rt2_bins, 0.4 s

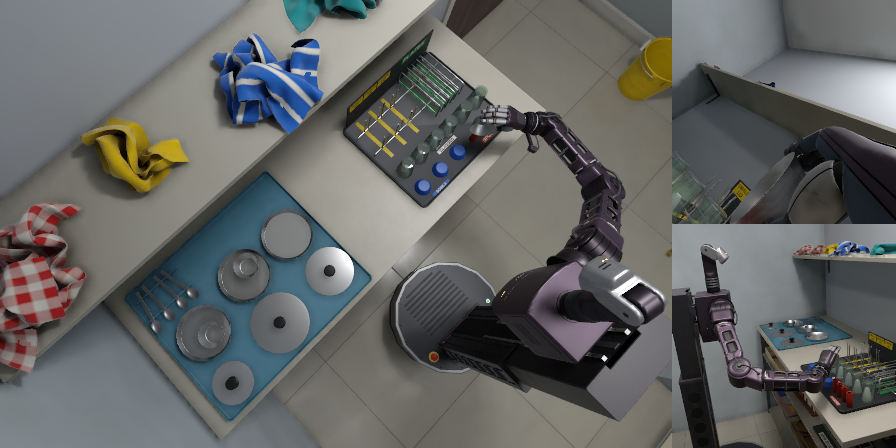R 483 -360 153, 67 59 -46, 28 37 88, 68, tips 14 1 104, 18 90 104, 2 74 105, -10 90 102, -23 87 86. Base. Camera 394 373 1290, 15 -15 -98, -68 -73 0

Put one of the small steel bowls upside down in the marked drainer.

0 130 140 128 79 108 151 86 128 128 128 128 128 128 128 128 128 128 128 128 128 128 128 128 128 128
